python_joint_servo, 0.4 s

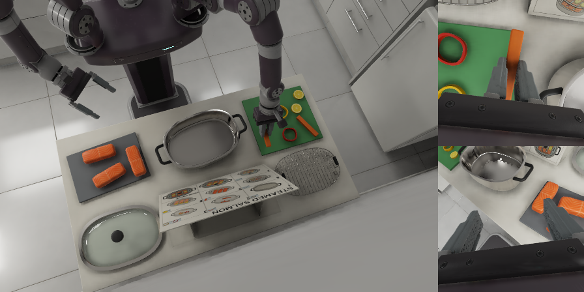R joints 52 -3 44 136 78 54 7, 288 -192 221, 54 59 -60, 71 -70 -5, 94. L joints 21 56 -6 109 74 9 80, 520 325 84, 35 -3 -94, -11 -99 -1, 17. Torso joints 804. Base. Camera 818 -42 1128, -28 16 -95, 35 94 6
right.servo_j([0.907, -0.048, 0.763, 2.371, 1.363, 0.942, 0.125])
right.gripper.move(0.094)
left.servo_j([0.360, 0.969, -0.100, 1.899, 1.291, 0.162, 1.404])
left.gripper.move(0.017)
torso.move(0.804)
base.move(0.000, 0.000, 0.000)

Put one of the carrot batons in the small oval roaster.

right.servo_j([0.906, -0.047, 0.763, 2.371, 1.364, 0.941, 0.125])
left.servo_j([0.342, 0.875, -0.101, 1.988, 1.147, 0.273, 1.290])
left.gripper.move(0.014)
